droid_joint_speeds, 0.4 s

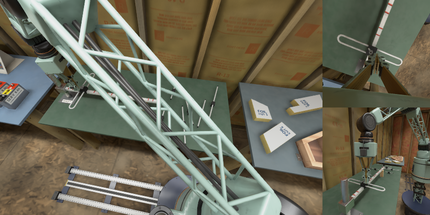R joints -61 55 71 0 54 -44, 503 839 166, 0 -1 -100, -97 -26 0, 0. Torso joints 163. Base. Camera 49 223 799, 54 10 -84, 18 -98 0

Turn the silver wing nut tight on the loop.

[0.06, 0.11, -0.25, 0.00, 0.14, -0.06, 0.99, 0.000, 0.000, 0.000, 0.000]
